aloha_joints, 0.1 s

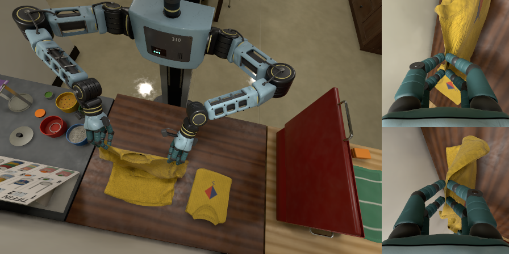R joints 109 55 -110 117 67 -54 -99, 557 -158 1063, 60 20 -77, -80 23 -56, 0, tips 19 -7 132, 19 9 132, -19 7 132, -19 -8 133. L joints 112 49 -114 115 -113 52 -95, 559 127 1062, 60 -21 -77, -80 -21 -56, 0, tips 19 6 131, 19 -8 133, -19 -8 133, -19 7 133. Torso joints 737. Base. Camera 711 149 1783, -39 2 -92, -19 98 10
[1.960, 0.850, -1.983, 2.007, -1.965, 0.907, -1.653, 0.00, 0.019, 0.006, 0.131, 0.019, -0.008, 0.133, -0.019, -0.008, 0.133, -0.019, 0.007, 0.133, 1.909, 0.967, -1.923, 2.038, 1.175, -0.935, -1.735, 0.00, 0.019, -0.007, 0.132, 0.019, 0.009, 0.132, -0.019, 0.007, 0.132, -0.019, -0.008, 0.133, 0.737, 0.000, 0.000, 0.000]

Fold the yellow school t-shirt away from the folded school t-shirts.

[1.926, 0.901, -2.012, 2.117, -2.005, 0.917, -1.606, 0.00, 0.019, -0.020, 0.114, 0.019, 0.033, 0.101, -0.019, 0.033, 0.101, -0.019, -0.034, 0.100, 1.873, 1.026, -1.952, 2.146, 1.142, -0.944, -1.697, 0.00, 0.019, 0.023, 0.113, 0.019, -0.031, 0.102, -0.019, -0.031, 0.103, -0.019, 0.031, 0.103, 0.737, 0.000, 0.000, 0.000]
